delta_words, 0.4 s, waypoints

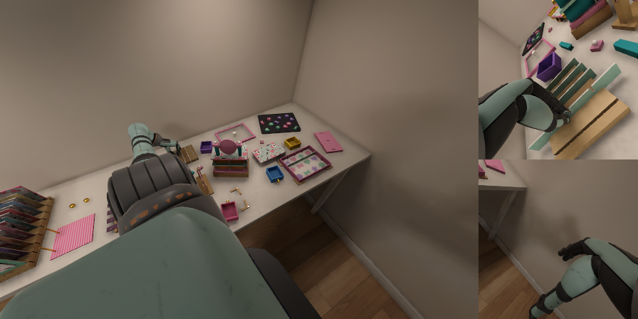R 422 401 -28, 0 100 0, 82 0 57, 81, tips 13 -10 103, 18 89 104, 3 90 105. L -367 606 577, 0 100 0, -88 0 -48, 0, tips 13 -34 104, 17 -44 105, 4 -44 105. Base. Head 55 47. Camera 637, -4 75 65, 100 5 0

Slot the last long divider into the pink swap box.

R right 0 tipaway 0t500500500 L up 31 away 1t501487495i500508497m500506497 B500500500
